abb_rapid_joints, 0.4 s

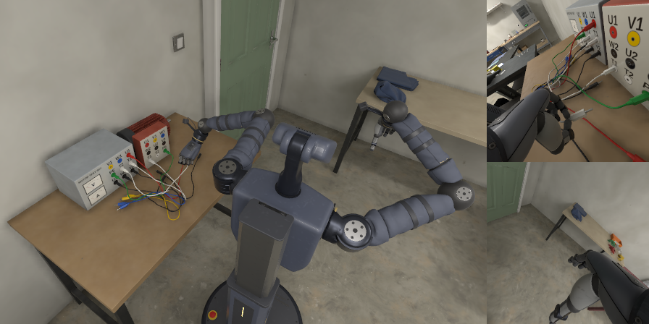R joints 119 47 -78 106 -94 97 -122, 506 -186 397, 0 0 -100, 100 0 0, 96, tips 15 -12 123, 21 106 124, 4 106 125, -13 107 122, -28 104 102. L joints 99 2 114 101 -138 -55 104, 265 586 62, 1 18 -98, 100 -3 0, 0, tips 16 -38 107, 19 -53 108, 6 -44 66, -10 -42 59, -21 -41 53. Torso joints 656. Base. Camera -583 -149 1107, 66 32 -68, 49 -87 7
T_ROB_R: MoveAbsJ [118.6,46.7,-78.2,105.6,-94.0,97.0,-122.0], vmax, fine, tool0;
T_ROB_R: g_MoveTo 96.0;
T_ROB_R: Set_thumb [14.9,-12.1,123.1];
T_ROB_R: Set_index [21.1,105.7,124.2];
T_ROB_R: Set_middle [3.9,106.3,125.3];
T_ROB_R: Set_ring [-12.5,106.7,121.6];
T_ROB_R: Set_little [-28.1,104.4,102.2];
T_ROB_L: MoveAbsJ [99.2,1.6,113.7,101.4,-138.0,-55.2,103.8], vmax, fine, tool0;
T_ROB_L: g_MoveTo 0.0;
T_ROB_L: Set_thumb [16.1,-37.5,107.2];
T_ROB_L: Set_index [18.9,-52.7,108.1];
T_ROB_L: Set_middle [6.1,-44.2,65.8];
T_ROB_L: Set_ring [-9.7,-41.9,58.8];
T_ROB_L: Set_little [-21.4,-41.1,53.3];
Set_torso [655.8];
Set_base [0.0,0.0,0.0];

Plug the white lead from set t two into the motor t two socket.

T_ROB_R: MoveAbsJ [118.6,46.6,-78.3,105.5,-94.0,97.0,-122.0], vmax, fine, tool0;
T_ROB_R: Set_thumb [14.9,-12.0,123.1];
T_ROB_L: MoveAbsJ [106.3,-7.5,124.9,106.9,-147.0,-50.5,117.8], vmax, fine, tool0;
T_ROB_L: Set_thumb [19.1,-50.1,100.2];
T_ROB_L: Set_index [21.0,-42.1,101.7];
T_ROB_L: Set_middle [6.0,-44.2,65.3];
T_ROB_L: Set_ring [-9.8,-42.4,58.2];
T_ROB_L: Set_little [-21.3,-41.0,52.8];
